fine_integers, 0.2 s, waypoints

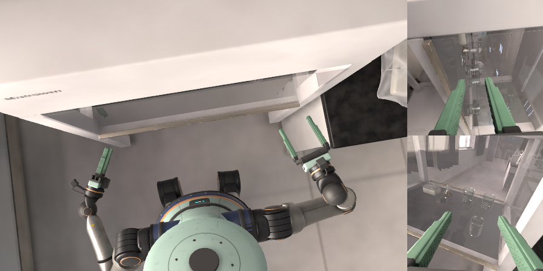R 336 -335 340, 93 24 -29, 27 -96 6, 80. L 379 308 89, 89 -46 1, -1 1 100, 33. Camera 247 -32 1431, 10 -2 -100, -16 -99 0
33629,-33463,34008,-24069,-3890,-18005,8000,37903,30830,8886,13812,8487,8503,3315

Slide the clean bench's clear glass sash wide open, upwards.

33628,-33463,32052,-24074,-3893,-18000,8000,37902,30832,6937,13813,8491,8499,3315
